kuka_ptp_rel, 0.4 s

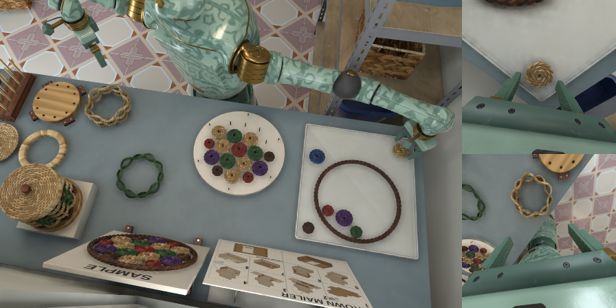R joints 147 51 -85 119 -102 136 -137, 397 -210 281, 1 0 -100, -33 -94 0, 110. L joints 127 119 -77 34 103 -123 -79, -6 813 36, 0 -1 -100, -55 -84 1, 69. Torso joints 154. Base. Camera 757 586 1140, -33 -23 -92, -56 83 -1

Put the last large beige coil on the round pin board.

L: PTP_REL {A1 2.43, A2 0.57, A3 -2.79, A4 0.11, A5 -1.35, A6 2.24, A7 -1.30}
